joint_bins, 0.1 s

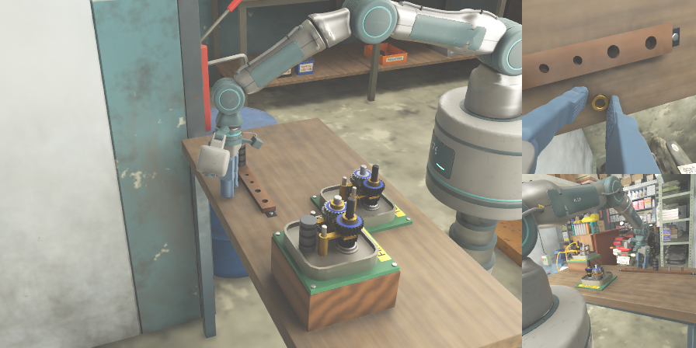R joints -6 70 52 10 55 18, 775 118 814, 5 14 -99, 29 95 15, 35. Torso joints 196. Base. Camera 846 1301 1567, -11 -85 -51, -99 13 0

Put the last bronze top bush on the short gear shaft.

128 128 128 128 128 128 88 128 128 128 128
